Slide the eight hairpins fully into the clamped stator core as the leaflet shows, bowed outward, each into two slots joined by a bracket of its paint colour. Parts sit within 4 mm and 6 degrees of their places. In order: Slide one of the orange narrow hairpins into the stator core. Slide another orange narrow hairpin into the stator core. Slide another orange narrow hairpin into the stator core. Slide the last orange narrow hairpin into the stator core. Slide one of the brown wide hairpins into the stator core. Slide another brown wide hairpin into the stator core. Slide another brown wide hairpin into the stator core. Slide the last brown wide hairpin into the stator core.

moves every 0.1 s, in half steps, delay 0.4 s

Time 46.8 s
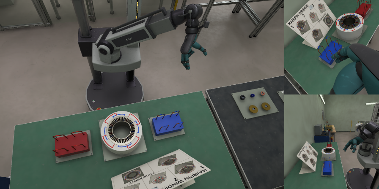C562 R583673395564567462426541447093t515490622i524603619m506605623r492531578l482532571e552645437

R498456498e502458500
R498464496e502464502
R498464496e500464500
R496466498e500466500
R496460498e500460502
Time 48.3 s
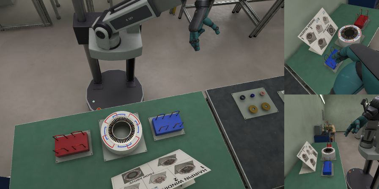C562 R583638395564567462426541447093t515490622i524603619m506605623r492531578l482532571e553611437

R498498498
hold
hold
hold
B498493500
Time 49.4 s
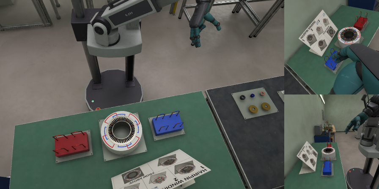C562 R578635396564567462426541447093t515490622i524603619m506605623r492531578l482532571e544608438

B489463500
B493475500
B497489500
hold
hold
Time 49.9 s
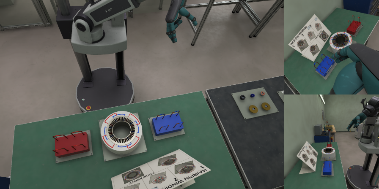C562 R552634400564567462426541447093t515490622i524603619m506605623r492531578l482532571e520608442

hold
hold
hold
hold
hold
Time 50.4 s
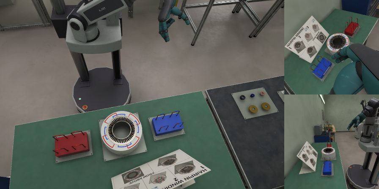C562 R549635401564567462426541447093t515490622i524603619m506605623r492531578l482532571e518608443

R503516484502498500500t500504500i500497501m500497500
R510534470504494502500t500507500i500494502m500493500
R516548457510486509500t500510500i500492503m500490500
R519552449515480513500t500510500i500492502m500489500
R521554447521474517500t500510500i500491502m500489500
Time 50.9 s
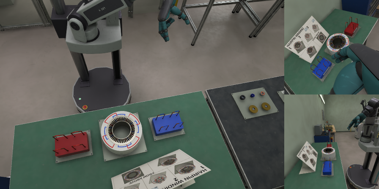C562 R549636400564567463426541446093t515491622i524603619m506604623r492531578l482532571e518609442

R521552449521470521500t500511500i500490501m500490500
R521552451519468523500t500510500i500490501m500490500
R521552451519466525500t500507500i500490500m500490500
R521552451517466527500t500506500i500495500m500495500
R521550451513468527500t500505500i500497500m500496500
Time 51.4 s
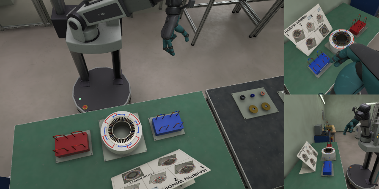C562 R554650388560579486432540438066t515507622i524589623m506588623r492531578l482532571e523615425

R522552453511466527500t500496500
R524552453509466528500t500502499i500495500m500494499r500500498l501500498
R524552453507466528500t500499500i500498500m500499500r499500500l501500500
R524552453505464528500t500503500m500501500l500500501
R524554455502462530500t500504500i500498500m500499500r500500499l500500501
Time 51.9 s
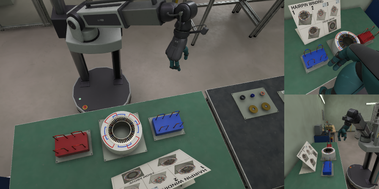C562 R560665377538591514445534424048t515515622i524579623m506578623r492531578l482532571e535622405

R524554455498462530500t500502500i500501500m500501500r500500499
R524552457497464528500i500501500
R524552459495462528500
R524554459492462530500
R524556459491460528500
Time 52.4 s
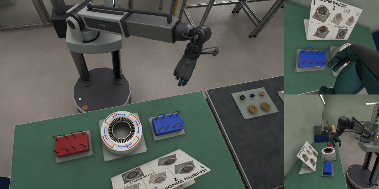C562 R566680365504597525466524409043t515518622i524576623m506576623r491531578l481532570e550633392

R524556459489460527500
R524554461487458527500
R524554461487458525500
R522556463485458523500
R522556463483456523500
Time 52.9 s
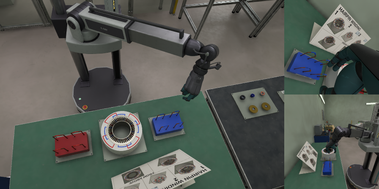C562 R572695354470594514496513401045t515518622i524577623m506577623r491531578l481532570e564649388

R522556463481458521500
R520554461483464515500
R518550463487472511500
R514540469492484506500
R511528475496492502500
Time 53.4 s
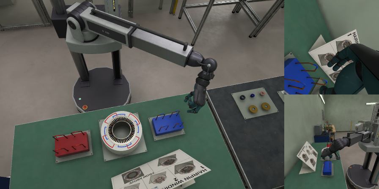C562 R578709343449584485533503405045t515518622i524577623m506577623r491531578l481532570e570668388

R505514484
R500504494
hold
hold
hold
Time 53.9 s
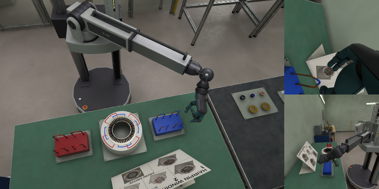C562 R582719335446579472546500411045t515518622i524577623m506577623r491531578l481532570e572678386

hold
R496498496
hold
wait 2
R488516493t500503500i500496500m500497500
R479534487t500505500i500494500m500495500
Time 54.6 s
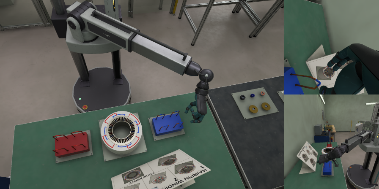C562 R582719335447580472546499411045t515518622i524577623m506577623r491531578l481532570e571678385

R473540483i500494500m500495500
R473540483498502498500t500504500i500494500m500495500
R477534487t500504500i500494500m500495500
R480524491t500504500i500494500m500495500
R488512493t500505500i500494500m500495500
Rt499505500i500493499m500495500
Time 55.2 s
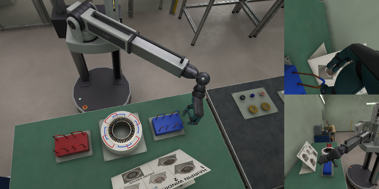C562 R578726333447580472545499411035t515522622i524571623m506572623r491531578l481532570e567686383

Rt499505500i500494499m500495500
Rt500505500i500495499m500495500
Rt500505500i500496499m500495500
Rt500505500i500495499m500495500
Rt500505500i500496499m500495500
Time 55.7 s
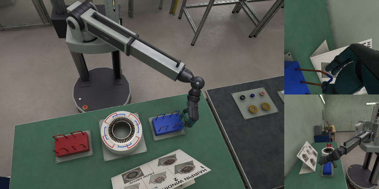C562 R575730331447580472545498411019t515529622i524561623m506564623r491531578l481532570e565688383

Rt500505500i500496499m500495500
Rt500505500m500495500
Ri500499500m500496500
Rt501507497i499496499m500498499l501500500
Rt502513494i498493498m500496497r500499496l501499497
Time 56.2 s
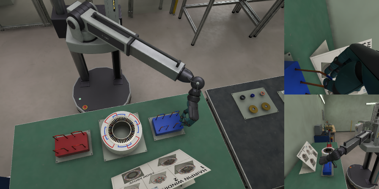C562 R575730331447580472545498411004t515536622i524554621m506556623r491531578l481532570e565688383

Rt502518491i497490496m499493495l502499496
Rr500499496
Rt502517493i497490496m500492496r500499496l502500496
Rm500493497r500499496l502500496
Rr500499496l501500496
Rr500499496l501499496
Rr500499496l501500496
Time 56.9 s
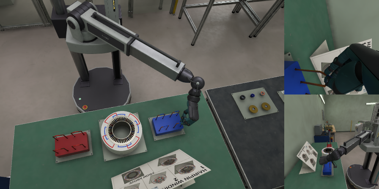C562 R575730331447580472545498411000t515540621i524553621m506552622r491530573l483531564e565688383

Rr500499496
Rr500500496
Rt501517493r500500496l500501498
Rl501500503
Rl500500503
hold
Rl501500503
hold
Rt502517492
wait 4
R498478498
R498456498
R498436498
R500420498500498500500
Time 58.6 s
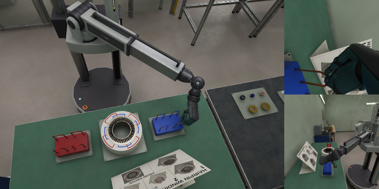C562 R575730331447580472545498411000t515540622i524553621m506552622r492528567l483531559e565688383

R498406500500492500500
R496394500500482500500
R492394500502466500500
R482408501502454500500
R452430501500448500500
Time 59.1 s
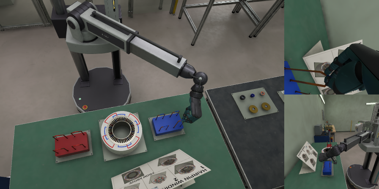C562 R575715331447580471546498411000t515540622i523553621m506552622r492528567l483531559e564673383

R424454500500446500500
R406478497500446500500
R400494497500446500500
R396500499502446500500
R396502497502446500500
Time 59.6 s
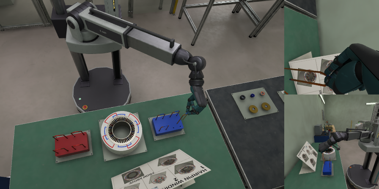C562 R569691331461580454575499434000t515540622i523553620m506552622r492528567l483531559e541654385

R398502495502446500500
R396502495502446500500
R398502495504448500500
R398502495504448500500
R402502495502448500500
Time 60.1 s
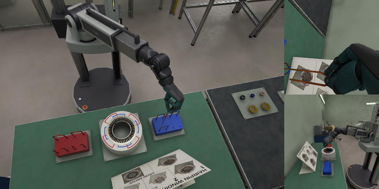C562 R543689331488579440598499480000t515540622i523552620m506552622r492528567l483531559e502654381

R408506495502452500500
R424516494504462500500
R442528495504472500500
R464536496504484500500
R480536497502492502500
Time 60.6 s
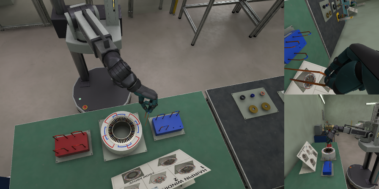C562 R518689331517579441596500528000t515540622i523552620m506552622r492528567l483531559e472655370

R492522498
R496508498
hold
hold
R486508491502506498500
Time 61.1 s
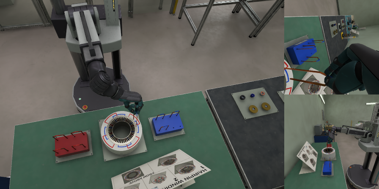C562 R508697330528580446589499545000t515540622i523552620m506552622r492528567l483531559e463661365

R477514485502510498500
R475516483500512498500
R479512485500510498500
R486506491
hold
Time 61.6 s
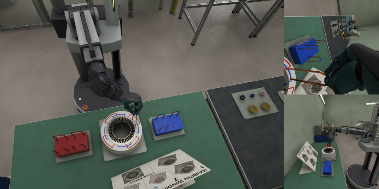C562 R506698329527580446590499543000t515540622i523552620m506552622r492528567l483531559e461662365

hold
hold
R498502498498500500500
R500506498496502500500
R502508496
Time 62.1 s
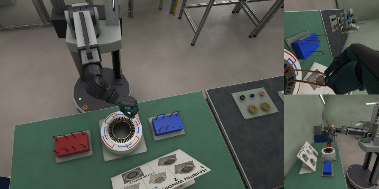C562 R503700327525580445593498538000t515540622i523552620m506552622r492528567l483531559e459664365

R504508494
R502508494
R500508498
R498508500
R498506498
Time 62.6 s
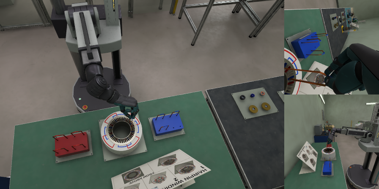C562 R504702326524579443593498537000t515540622i523552620m506552622r492528567l483531559e460665365

R498504498
hold
hold
R498518498
R496536498
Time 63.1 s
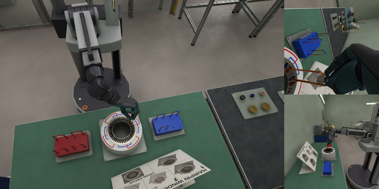C562 R504704326524579443593498537000t515540622i523552620m506552622r492528567l483531559e460667365

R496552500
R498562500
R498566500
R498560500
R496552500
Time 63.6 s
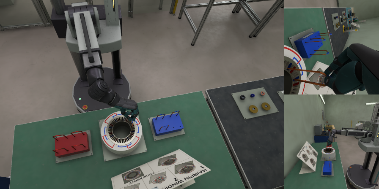C562 R504711326524579443593498537000t515540622i523552620m506552622r492528567l483531559e460673365

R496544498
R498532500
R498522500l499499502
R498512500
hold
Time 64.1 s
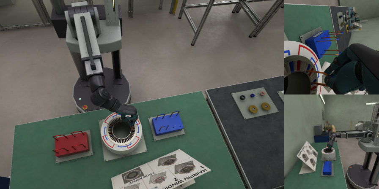C562 R504726326524579443593498537000t515544620i523550620m506550621r492528567l483531559e460685365

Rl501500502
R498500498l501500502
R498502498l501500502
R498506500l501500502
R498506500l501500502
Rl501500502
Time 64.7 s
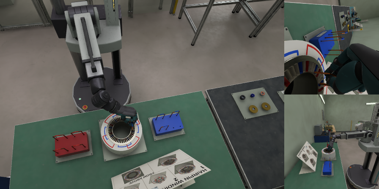C562 R504729326524579443593498537000t514544620i523550620m505550621r492528566l482529561e460688365

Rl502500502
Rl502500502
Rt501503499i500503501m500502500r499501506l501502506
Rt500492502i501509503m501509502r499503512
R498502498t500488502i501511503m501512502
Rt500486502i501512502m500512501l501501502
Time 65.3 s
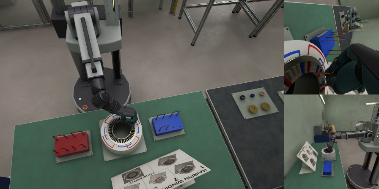C562 R504730326524579443593498537000t514544620i523550620m505550621r492528566l482529562e460689366

Rt500488501i500511501m500511500l501501502
Rt500491500i500509500m500509499l500501502
R498498498
R498486498m500502500
R498472498l500501501
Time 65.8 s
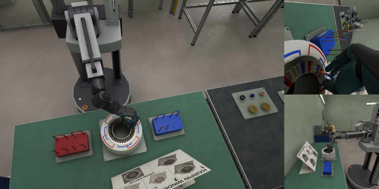C562 R504731326524579443593498537021t515530622i524566623m506566623r491531578l482531568e460689365

R500456500500498500500
R504446500500494500500l500501501
R520442505500480500500
R538446510500462500500
R553464515502452500500
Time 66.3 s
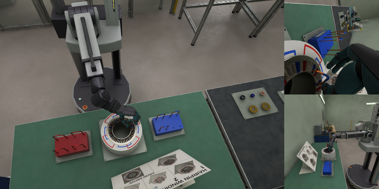C562 R504725326524579443593499538031t514525622i524571623m506571623r491531578l482532570e460684365

R565484519502448498500
R571496522502446498500
R573500522502446500500
R573502522502448500500
R573502522502448500500
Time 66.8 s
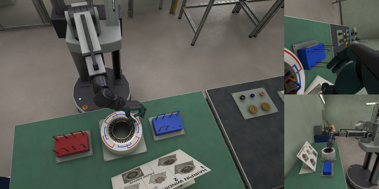C562 R516714331541579455575499566031t514524622i524571623m506571623r491531578l482532570e468675356

R571502522502448500500
R571502520500446500500
R571506520500448500500
R571508520502450500500
R565514519502456500500
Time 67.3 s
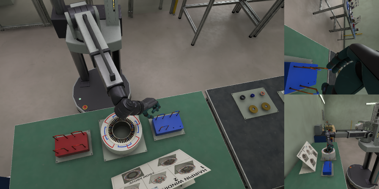C562 R536714338557580480535499594031t514524622i524571623m506571623r491531578l482532570e490674344

R553518515502464500500
R539522512500476500500
R528522509500488500500
R516516505500496500500
hold
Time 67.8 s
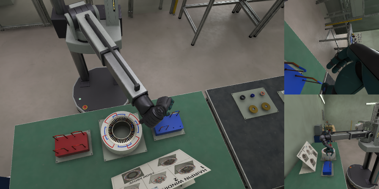C562 R554717344560580505493499600031t514524622i524571623m506571623r491531578l482532570e516677335

hold
R508512500500500498500t501501500m500499500
R520526503t501504500i500497500m500496500
R524532505502498500500t500505500i500496500m500495500
R522532503t500505500i500496500m500495500
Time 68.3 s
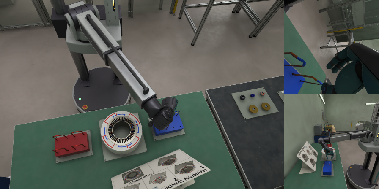C562 R559720346559580509487499599031t514524622i524571623m506571623r491531578l482532570e522680335

R518528503t500504500i500496500m500495500
R514520503t500504500i500496500m500495500
R506510500t500504500i500496500m500495500
Rt500504500i500496500m500495500
Rt500504500i500496499m500495500
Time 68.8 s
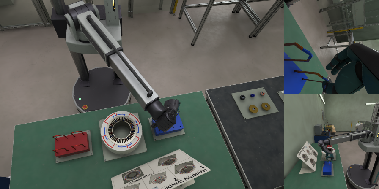C562 R565728347559580510486498599020t515530622i524566623m506564623r491531578l482532570e527687335

Rt500504500i500495499m500495500
Rt500504500i500498500m500495500
Rt500504500m500495500
Rt500504500i500499500
Rt500499500i500495499m500500499
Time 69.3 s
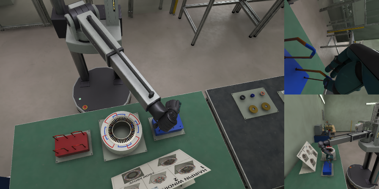C562 R566730347559580510486498599006t515536622i524559622m506556623r491531578l482532570e528688335

Rt500499499
Ri500495498
Rt501509497i499498499m500495498r500500499l501500500
Rt501516495i498496499m499491497r500499496l501499497
Rt502520492i498494498m499490496l502499496
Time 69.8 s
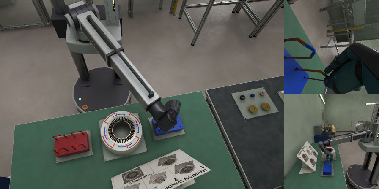C562 R566730347559580510486498599002t515537622i524555621m506554623r491531578l482532570e528688335

Ri498492497m499489495r500499496l502499496
Rr500499496l502500496
Rr500499496l501499496
Ri499494498r500499496l501499499
hold
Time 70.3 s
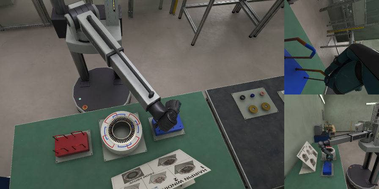C562 R566730347559580510486498599000t515540622i523553621m507553623r491530574l483531565e528688335

hold
Ri498493498
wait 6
Rt501509497i499497499m499495498r500500499l500500501
Rt500501500i500501500m500501500r500500501l501500500
Rt500499500r499500500l501500500
Rr500500499l501500500
Rt500500499i500501500m500501499r500500499l499500500
Rt500499499l500500501
Rt500495500i500505502m500505500
Rt500493500i500507502m500509500r500501503l500501504
